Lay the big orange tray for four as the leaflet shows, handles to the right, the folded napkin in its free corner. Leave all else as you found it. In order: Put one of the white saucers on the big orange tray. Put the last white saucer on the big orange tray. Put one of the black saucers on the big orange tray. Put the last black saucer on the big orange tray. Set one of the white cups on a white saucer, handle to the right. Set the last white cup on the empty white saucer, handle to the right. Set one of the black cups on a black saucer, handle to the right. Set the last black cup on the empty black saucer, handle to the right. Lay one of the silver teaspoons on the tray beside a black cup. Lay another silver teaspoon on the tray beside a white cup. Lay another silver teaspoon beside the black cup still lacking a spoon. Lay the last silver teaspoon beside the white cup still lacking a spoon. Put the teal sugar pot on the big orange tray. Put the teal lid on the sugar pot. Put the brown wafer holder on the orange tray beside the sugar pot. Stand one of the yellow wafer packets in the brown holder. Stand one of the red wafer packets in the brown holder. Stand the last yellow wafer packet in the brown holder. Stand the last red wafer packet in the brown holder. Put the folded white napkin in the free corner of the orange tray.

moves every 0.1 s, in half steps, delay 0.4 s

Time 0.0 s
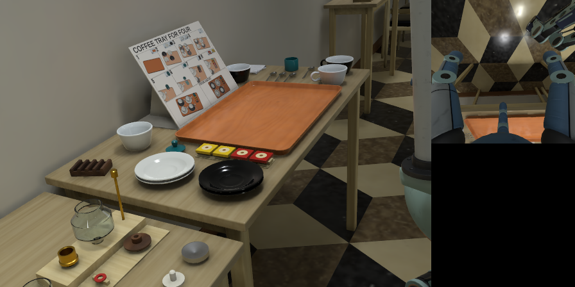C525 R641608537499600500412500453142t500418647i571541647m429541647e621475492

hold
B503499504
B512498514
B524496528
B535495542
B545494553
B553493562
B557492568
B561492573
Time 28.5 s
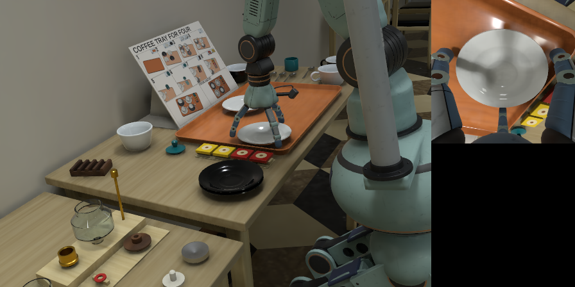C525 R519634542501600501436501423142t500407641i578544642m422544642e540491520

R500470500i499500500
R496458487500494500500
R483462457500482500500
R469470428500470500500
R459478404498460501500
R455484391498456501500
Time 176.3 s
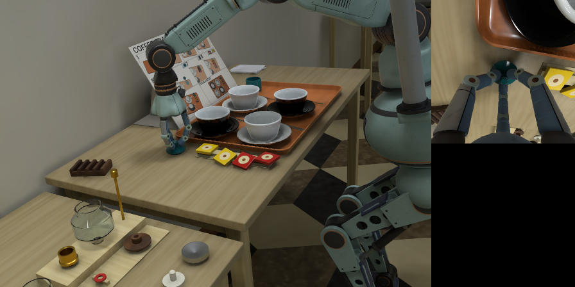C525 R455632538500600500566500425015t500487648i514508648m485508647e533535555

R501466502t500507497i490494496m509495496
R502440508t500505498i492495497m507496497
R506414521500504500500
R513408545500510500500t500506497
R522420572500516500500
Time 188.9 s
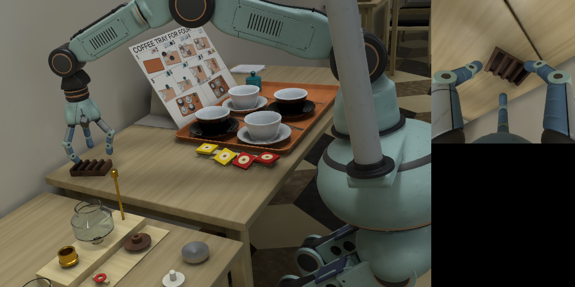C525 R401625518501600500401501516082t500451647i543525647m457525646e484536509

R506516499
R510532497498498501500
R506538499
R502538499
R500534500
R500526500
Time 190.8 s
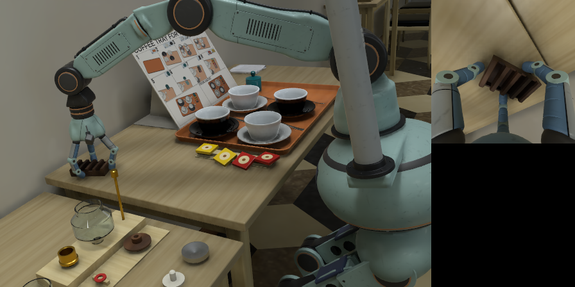C525 R402636518500600500401500515075t500455647i540523647m460523647e482541509

Rt500504499i495498499m505497499
Rt500507498i490495498m510495498
Rt500509498i487493497m513493497
hold
R501488502i488495497
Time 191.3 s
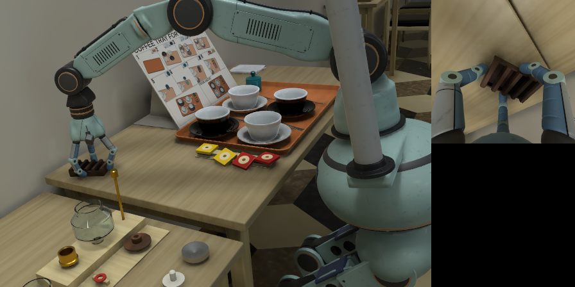C525 R402636518500600500401500515065t500461647i536520647m464521647e482541509

R501466502m512495497
R512438507
R529414517500502500500i488496497
R553416534500504500500
R578434550500504500500
R595456562499506498500
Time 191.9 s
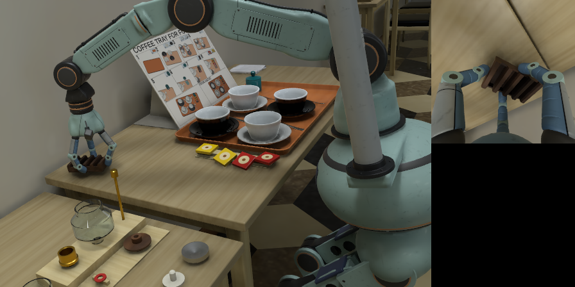C525 R403631518500600500401500515060t500464646i534519647m465519646e483539509

R601474568499508498500t500505498i487497497m513496497
R602488570499508498500
R602492572501506497500
R601494573501506497500
R599494574499506498500m513497497
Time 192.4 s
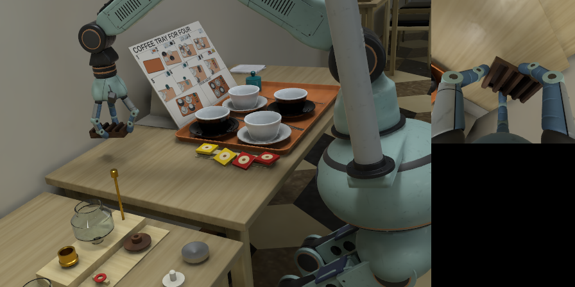C525 R422614531499600500402499520060t500464646i534519647m465519646e497516514

R597494575500508500500
R598494577502508499500
R598494577501506497500
R596494577501506497500t500504500i487497497
R595496580501508497500
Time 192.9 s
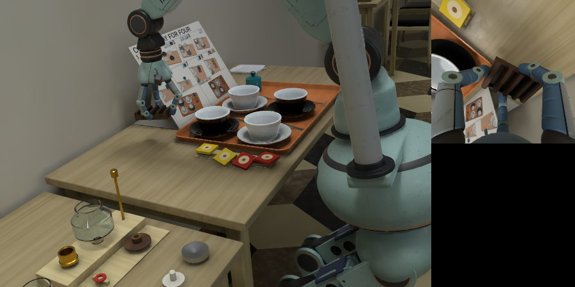C525 R447612548499600499403499525060t500465646i534519647m465519646e514501521

R594494581499508498500m513497497
R593494584500506500500
R593494584502506499500t500503499
R592496582501508497500i487497497
R588496584501508497500
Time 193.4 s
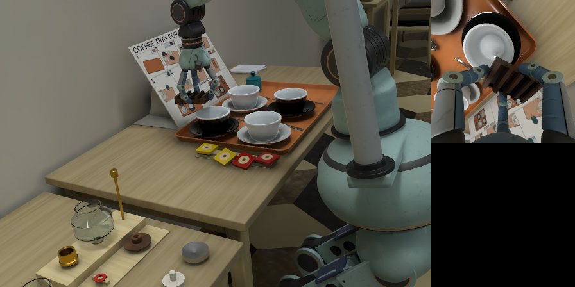C525 R476610572499600499406500533060t500465646i534519647m465520646e526495526

R587496586502506499500
R588494588502506499500i486498497
R588494588501508497500
R586494589501508497500i487498497
R583500591502508499500m514498497
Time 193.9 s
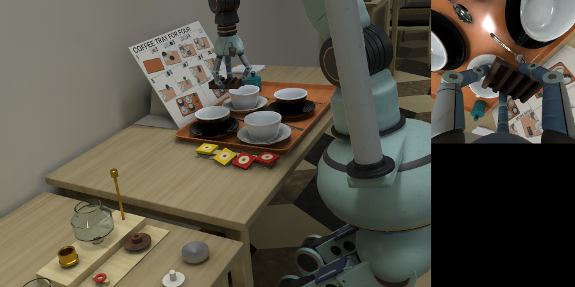C525 R502609595499600499408500539060t500465646i534520647m465520646e535494534

R583506591500508500500
R579520588500506500500
R572544583502506499500t500502500
R560570566
R540590545502504499500
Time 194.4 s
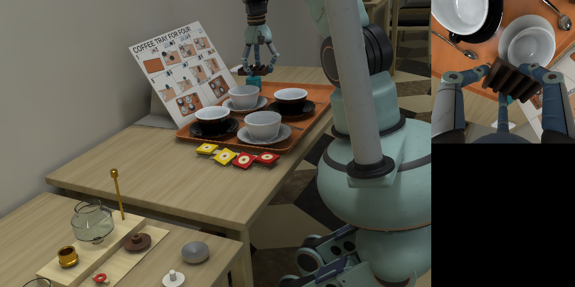C525 R526608620499600499411500545061t500465646i534520647m465520646e542499547

R519586524
R507570510
R501542502
hold
R499502498
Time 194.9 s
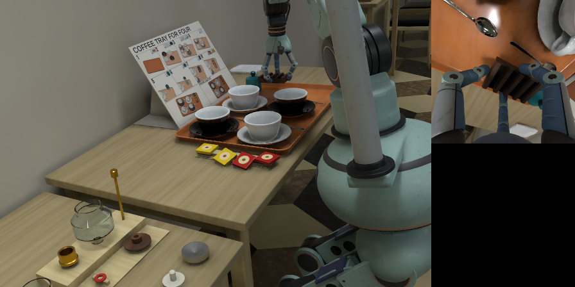C525 R542625638499600499413500549061t500465646i534520647m465521646e548513565

hold
hold
R498500501
hold
hold
